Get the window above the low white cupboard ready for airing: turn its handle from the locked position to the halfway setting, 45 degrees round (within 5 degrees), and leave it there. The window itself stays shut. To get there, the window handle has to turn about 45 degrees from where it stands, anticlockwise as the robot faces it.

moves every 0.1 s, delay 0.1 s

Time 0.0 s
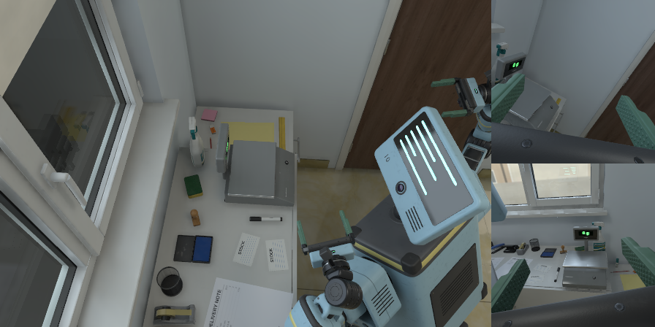C555 R660747484401508491490485598110e732818493 L552752378484507598596480517110e520806294

hold
R500498500 L500498500
R501492499e502492498 L501492499e501493499
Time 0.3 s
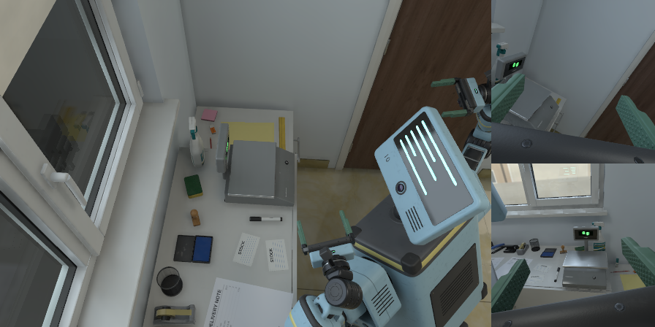C555 R660747484401508491490485598110e732818493 L552751379484506598596480517110e520806294

R502484498e503485497 L501484498e501485499
R501478498501500500500e503478497 L501478499501500501500e501479499
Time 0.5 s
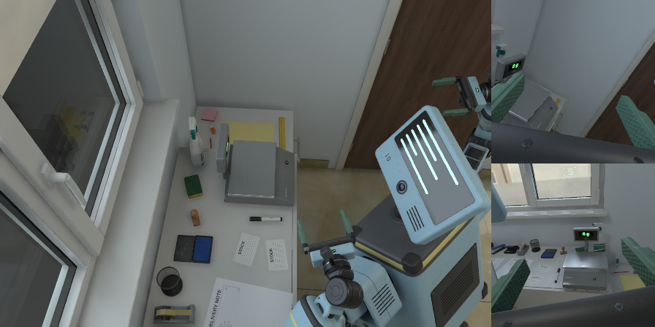C555 R660743484401508491490485598110e733814492 L553748378483506598596480517110e520802293

R500474499e505474496 L501474500e504475496
R501470499e507470495 L501470499e506471493
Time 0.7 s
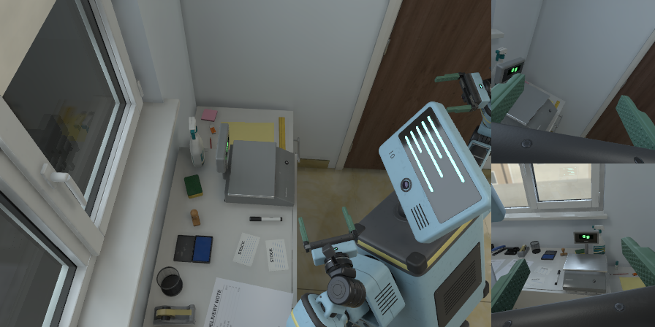C555 R660738484401508491490484598110e734808491 L553742378484505598597481517110e521797292

R501472499500500501500e506472495 L501472498e505473494
R501478500e503479497 L501479499e502479498
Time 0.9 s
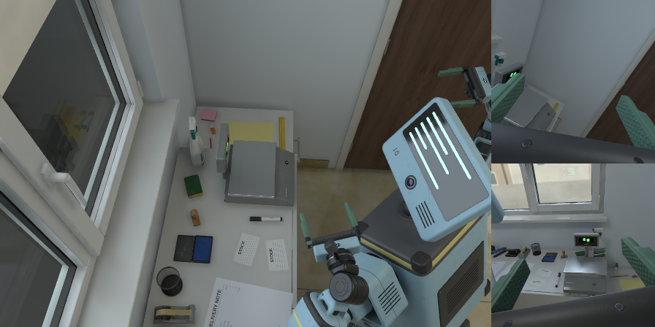C555 R661731483401507491490484598110e735802490 L553736377483505598597481517110e522791291

R500483500e501483498 L500483500e501483499
R500484500e500484498 L500484500e501484499
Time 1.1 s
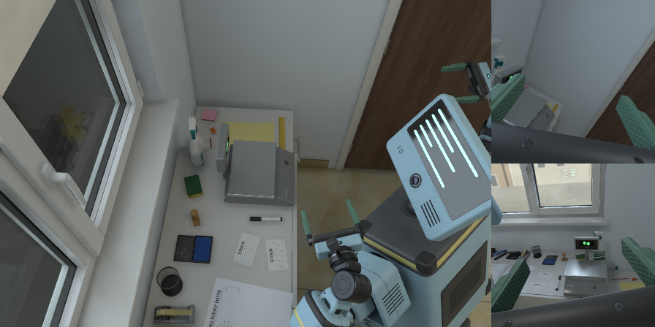C555 R661728483401507491490484598110e735798489 L553732377483505598597481517110e523787290

R500480500e502480497 L501480499e502481498
R501479500e502479496 L501479499e502480498
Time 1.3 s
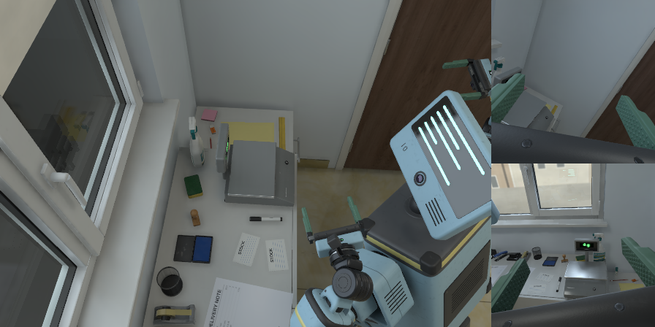C555 R661723483401507491490484598110e736794489 L553728377484505598597481517110e523783290

R500481501e502480496 L500480500e502481498
R498485502e500483497 L498485502e500484501
